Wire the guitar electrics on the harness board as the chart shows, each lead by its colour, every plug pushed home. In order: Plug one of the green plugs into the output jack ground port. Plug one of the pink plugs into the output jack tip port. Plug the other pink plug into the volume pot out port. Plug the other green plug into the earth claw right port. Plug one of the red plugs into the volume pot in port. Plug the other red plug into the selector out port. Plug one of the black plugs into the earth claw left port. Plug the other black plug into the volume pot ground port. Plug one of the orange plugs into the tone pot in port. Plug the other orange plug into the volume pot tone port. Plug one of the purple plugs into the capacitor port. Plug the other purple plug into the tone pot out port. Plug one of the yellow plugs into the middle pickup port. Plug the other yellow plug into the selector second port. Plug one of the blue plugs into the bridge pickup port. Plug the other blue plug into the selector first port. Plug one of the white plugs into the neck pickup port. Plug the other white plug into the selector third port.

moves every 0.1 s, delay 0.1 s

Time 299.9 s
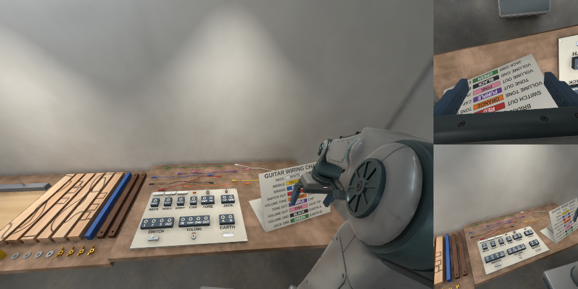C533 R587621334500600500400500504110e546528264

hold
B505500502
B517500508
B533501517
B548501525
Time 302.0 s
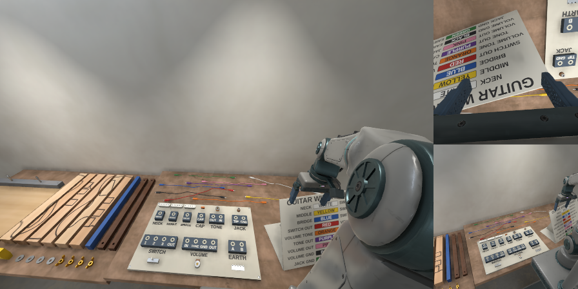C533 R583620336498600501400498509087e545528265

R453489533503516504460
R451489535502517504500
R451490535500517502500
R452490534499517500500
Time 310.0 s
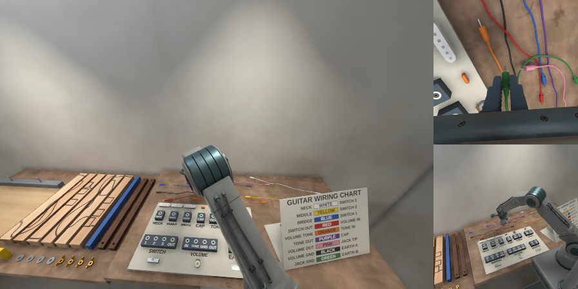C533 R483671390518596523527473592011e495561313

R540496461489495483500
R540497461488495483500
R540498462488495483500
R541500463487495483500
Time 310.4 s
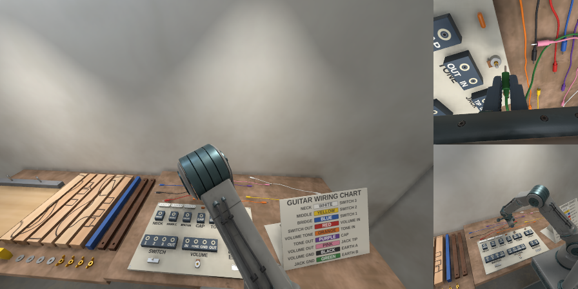C533 R499669375539592511515482597011e495556307

R543504467487496483500
R546508471487496484500
R549511478488497487500
R551512484490498490500e504509515
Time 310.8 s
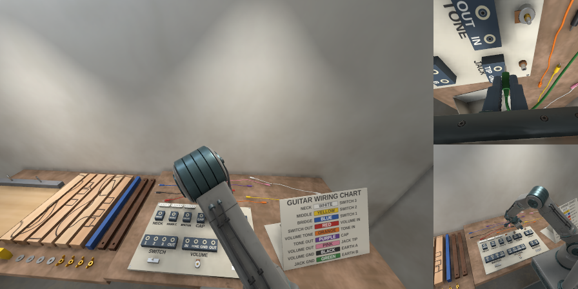C533 R517671362558582499507497600011e493557306

R549511491494499494500
R540510494
R523505497
hold
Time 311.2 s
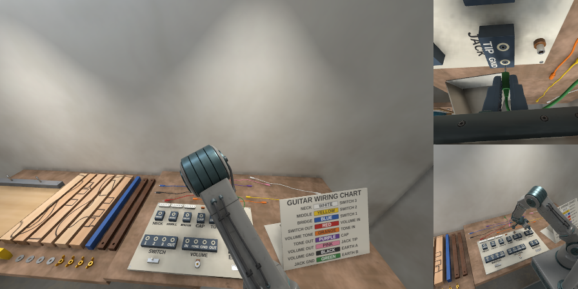C533 R535676358564577494505504600011e495559311

hold
hold
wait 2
R500502500
R501504500501501500500
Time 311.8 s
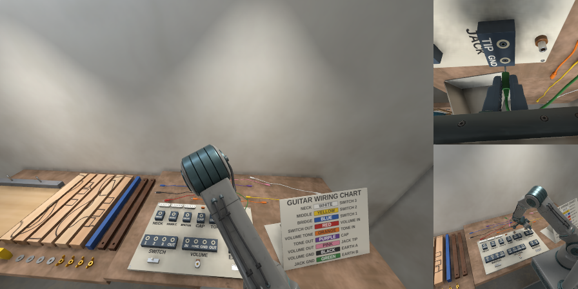C533 R536676358564577494505504600011e495559311

R501506500
R500506500
R500507500
R500508500
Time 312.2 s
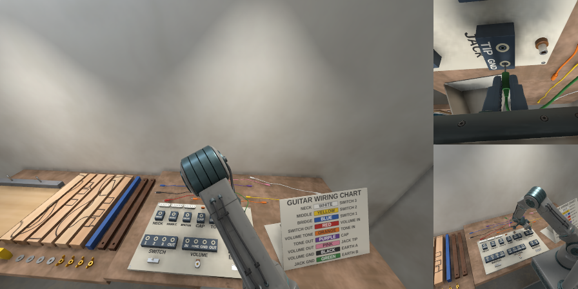C533 R536678358564577494506503600011e495561312

hold
hold
hold
R500505500
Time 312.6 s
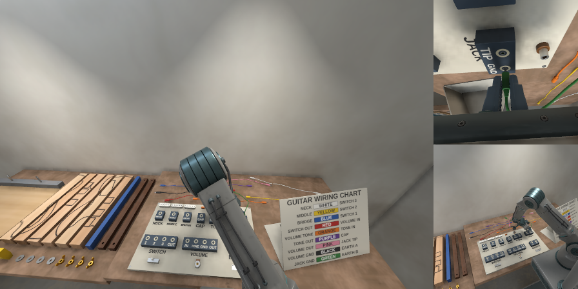C533 R536680359564577494506503600011e494562313

R500510500
R501513500
R503514499
R503511499
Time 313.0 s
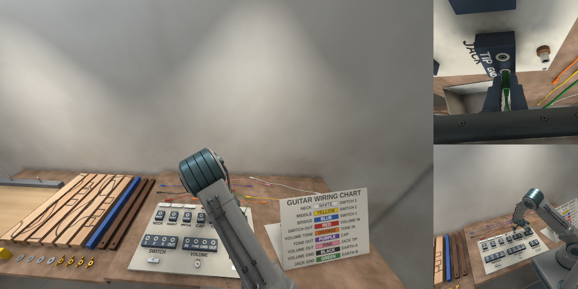C533 R536682359564576494506503600011e493564314

hold
hold
hold
R501505500500500501500
R500501500500500501510
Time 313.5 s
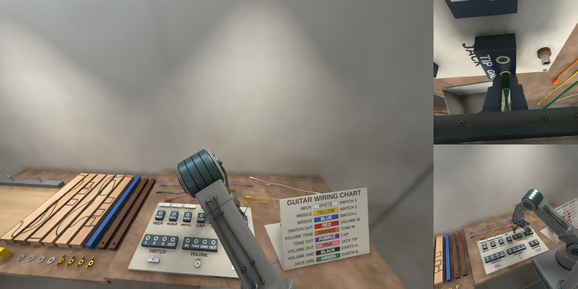C533 R536682359565576494506502600011e492565315

R500500500
R500500500500500501500
hold
R499497500
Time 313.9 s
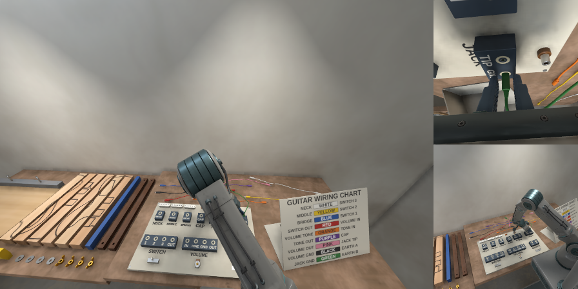C533 R536682358565576495506502600021e492564314

R490487501
R480476503
R473468505497499503500
R474467506494498506500
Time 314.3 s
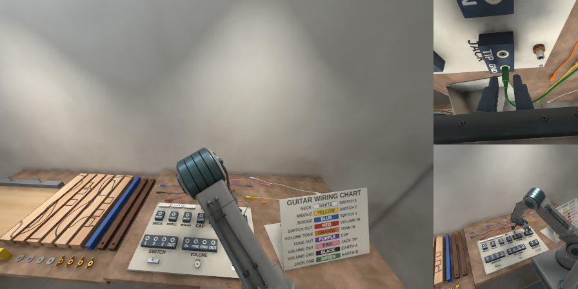C533 R531676359564576495506502600021e492561311

R480470508491496510500
R484475508489495513500
R487478511488494515500
R489479513488494515500
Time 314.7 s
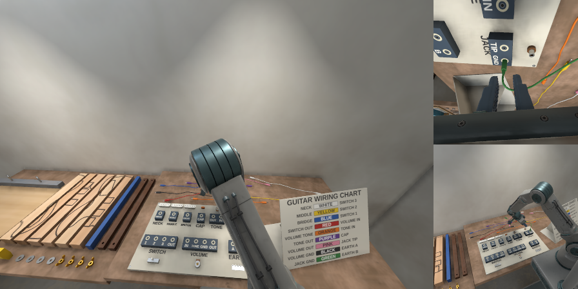C533 R522664362553584488499516599021e501553308

R491480516489494516500
R492481519490494516500
R493485522491493516500
R493490524491493516500
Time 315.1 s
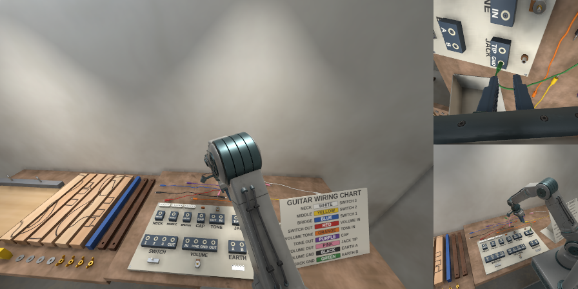C533 R519656369536591478485528595021e511551312

R492494525491493517500
R492497526492493517500
R492501527493493517500
R491503527494493517500
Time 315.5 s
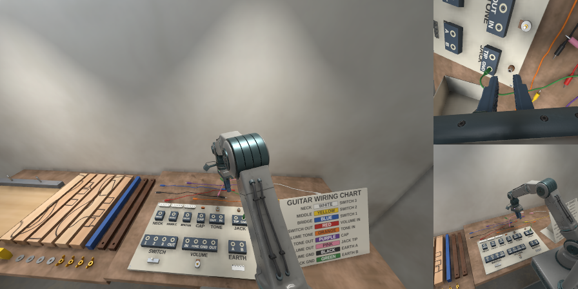C533 R515653379517594470468534589021e519555320

R491505526494493518500
R491507525495493518500
R492511525496493518500
R492514524496493518500
